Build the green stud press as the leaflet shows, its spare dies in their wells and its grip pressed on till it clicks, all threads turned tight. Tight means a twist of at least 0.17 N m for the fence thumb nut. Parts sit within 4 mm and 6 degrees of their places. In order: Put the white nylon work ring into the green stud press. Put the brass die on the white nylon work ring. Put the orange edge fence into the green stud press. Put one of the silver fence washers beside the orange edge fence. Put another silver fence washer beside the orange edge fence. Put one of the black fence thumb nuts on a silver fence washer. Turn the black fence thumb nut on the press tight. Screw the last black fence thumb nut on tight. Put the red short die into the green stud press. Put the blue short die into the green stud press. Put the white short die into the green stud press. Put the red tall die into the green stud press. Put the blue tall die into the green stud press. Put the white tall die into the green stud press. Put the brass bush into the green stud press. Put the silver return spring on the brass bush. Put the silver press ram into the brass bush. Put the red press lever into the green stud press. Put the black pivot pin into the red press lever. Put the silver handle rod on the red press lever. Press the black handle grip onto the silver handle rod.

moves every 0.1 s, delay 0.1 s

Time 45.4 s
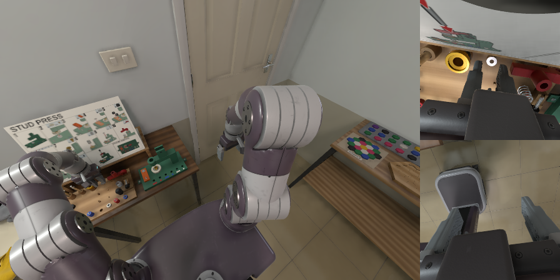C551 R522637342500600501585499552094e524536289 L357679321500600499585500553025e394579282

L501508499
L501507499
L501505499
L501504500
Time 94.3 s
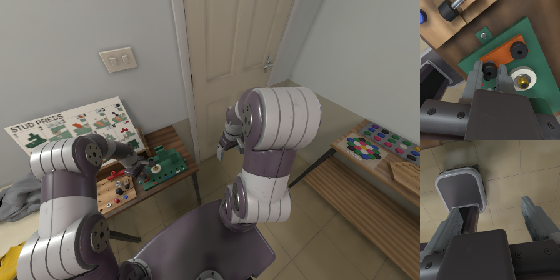C551 R522638342500600501585499552094e524536289 L412676329501600499524501597024e425565288

L501502500501498500500
L501503499
L500502499
L500503499
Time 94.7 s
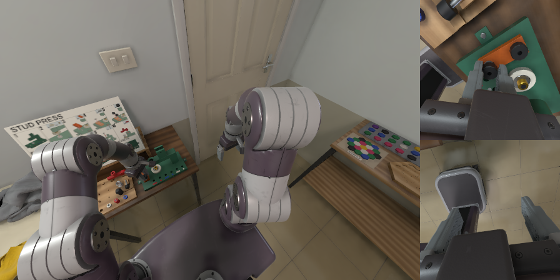C551 R522638342500600501585499552094e524536289 L412678329501600500522500598024e425566288

L500503499500504500500
L500502499500522500500
L500501500500542501500
L500501500500552501500
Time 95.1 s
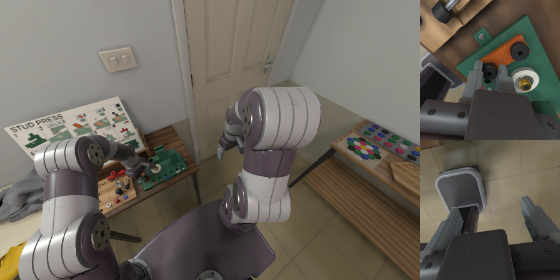C551 R522638342500600501585499552094e524536289 L412679329501600499542500591024e425566289

L500501499500555500500
L501501499500555500500
L501501499500555500500
L501501499500555500500
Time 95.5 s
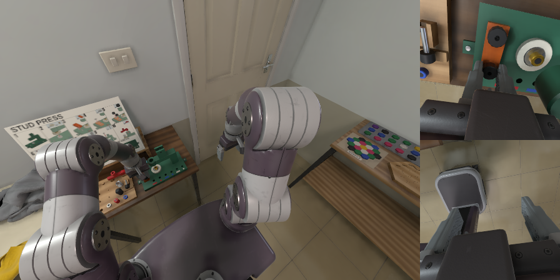C551 R522638342500600501585499552094e524536289 L412679329500600499594500535024e425567289

Re500501500 L501501500500555500500e500499504
L501501499500555500500
L500501499500555500500
L501501499500555500500
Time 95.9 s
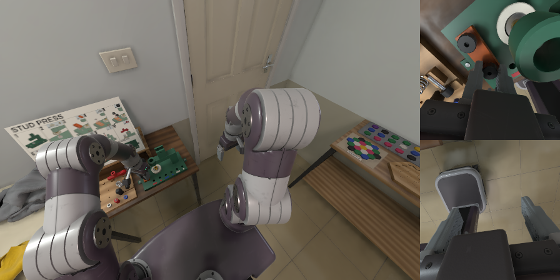C551 R522638342500600501585499552094e524537289 L412679330500600499591499458024e425566290

L501501499500551500500
L501501499500533500500
hold
hold
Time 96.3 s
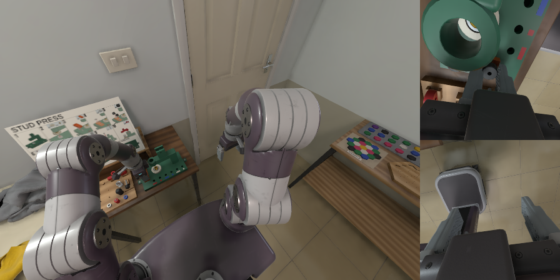C551 R522638342500600501585499552094e524537289 L413679330500600499552499415024e425566290

hold
L500499499
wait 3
L500499499500500500510
L500499499500500500505
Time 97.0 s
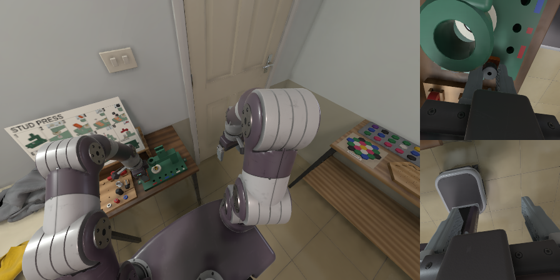C551 R522638342500600501585499552094e524537289 L413679329500600499552499415024e425566290

hold
hold
L500500500
L498501502
L495501502
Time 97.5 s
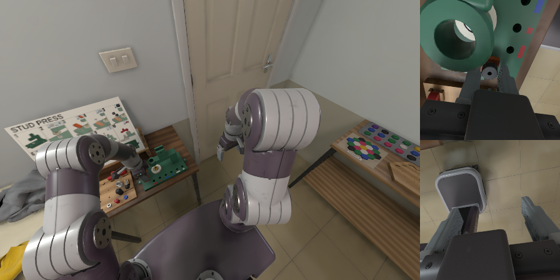C551 R522638342500600501585499552094e524537289 L412679330500600499552499415029e425567290

L490500497501500500500
L489499493
L494499491
L505499494
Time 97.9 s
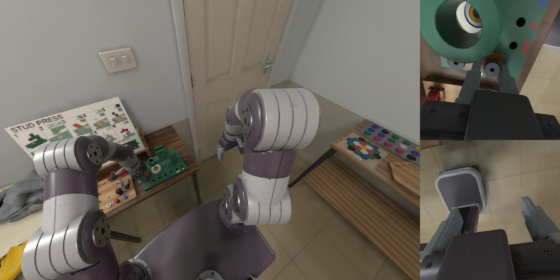C551 R522638342500600501585499552094e524537289 L409680328500600500552499415029e423566289

L518499502
L522499510
L513499511
L498499506
